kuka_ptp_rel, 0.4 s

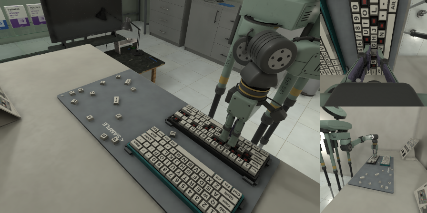R joints -95 99 74 127 -107 -97 48, 544 183 60, 0 0 -100, -99 -14 0, 15. Torso joints 618. Camera 949 334 440, -51 -59 -62, -79 60 8

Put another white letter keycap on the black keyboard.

PTP_REL {A1 -0.02, A2 -0.43, A3 0.59, A4 0.25, A5 0.65, A6 0.25, A7 -0.02}
GRIP(20.6)
